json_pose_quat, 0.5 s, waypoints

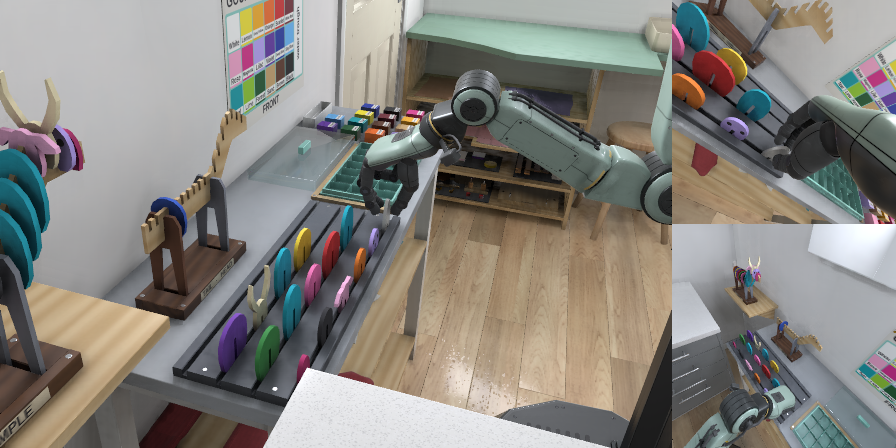R 494 0 45, 3 -14 -99, 99 -9 4, 15, tips 19 39 148, 31 73 150, 8 73 150, -13 49 79. Base. Camera 343 1002 580, 21 -84 -50, -97 -26 3
{"arm": {"position": [0.494, 0.000, 0.045], "rotation": [0.062, 0.739, 0.670, -0.035], "gripper": 0.015, "thumb": [0.019, 0.039, 0.148], "index": [0.031, 0.073, 0.150], "middle": [0.008, 0.073, 0.150], "ring": [-0.013, 0.049, 0.079]}, "base": [0.000, 0.000, 0.000]}

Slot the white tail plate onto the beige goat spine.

{"arm": {"position": [0.494, 0.001, 0.045], "rotation": [0.062, 0.738, 0.671, -0.035], "gripper": 0.004, "thumb": [0.019, 0.043, 0.149], "index": [0.031, 0.066, 0.150], "middle": [0.008, 0.066, 0.150]}}
